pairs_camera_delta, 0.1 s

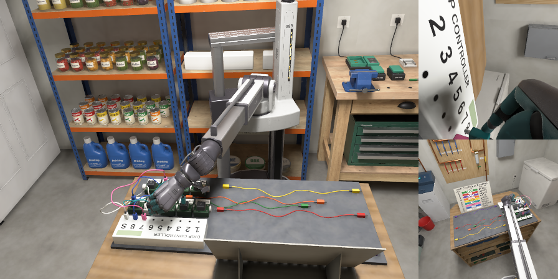R -192 236 1181, -72 44 53, -27 53 -80, 0, tips 18 39 122, 16 61 122, 7 32 70, -8 29 63, -17 31 56. Base. Camera 925, -7 -84 -54

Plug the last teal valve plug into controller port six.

position x=+2 y=+8 z=+6 rotation rx=+0.0 ry=+0.0 rz=-0.2 thumb thumb_x=+1 thumb_y=+23 thumb_z=-11 index index_x=+4 index_y=-23 index_z=-8 middle middle_x=+0 middle_y=+0 middle_z=+1 ring ring_x=+0 ring_y=+0 ring_z=+0 little little_x=+0 little_y=+0 little_z=+1 | base forward=+0 left=+0 turn_left=+0.0
